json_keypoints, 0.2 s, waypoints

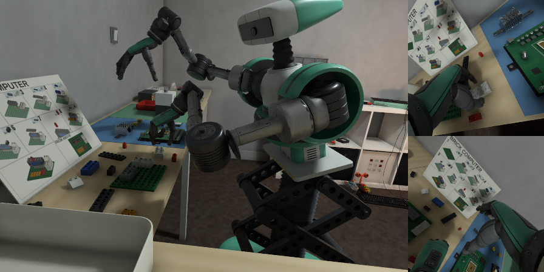R 560 -145 280, 0 0 -100, 100 0 0, 96, tips 15 -12 123, 21 106 124, 4 106 125, -13 107 122, -28 104 102. L 476 -126 49, 0 0 -100, -100 6 0, 26, tips 15 -19 124, 15 -75 125, 7 -43 74, -10 -40 66, -21 -39 60. Base. Camera 464 778 379, -15 -94 -31, -99 14 6
{"right": {"points": [559.8, -144.6, 400.0, 501.8, -144.6, 280.0, 617.8, -144.7, 279.9], "thumb": [15.0, -12.0, 123.1], "index": [21.1, 105.6, 124.2], "middle": [4.0, 106.3, 125.3], "ring": [-12.5, 106.7, 121.6], "little": [-28.1, 104.4, 102.2]}, "left": {"points": [476.5, -125.3, 169.1, 453.5, -124.2, 49.2, 499.2, -127.2, 49.1], "thumb": [14.8, -18.7, 124.4], "index": [15.0, -75.3, 125.3], "middle": [6.7, -43.5, 73.6], "ring": [-9.8, -40.3, 66.0], "little": [-21.2, -39.2, 59.7]}, "base": [0.0, 0.0, 0.000]}

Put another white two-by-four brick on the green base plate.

{"right": {"points": [559.9, -144.3, 399.7, 501.9, -144.4, 279.7, 617.9, -144.4, 279.7]}, "left": {"points": [476.0, -125.2, 168.7, 453.3, -124.4, 48.7, 498.7, -127.5, 48.7], "thumb": [14.7, -18.6, 124.3], "index": [15.0, -75.1, 125.3], "middle": [6.7, -43.5, 73.7], "ring": [-9.9, -40.5, 65.5], "little": [-20.6, -39.4, 59.1]}, "base": [0.0, 0.1, 0.000]}
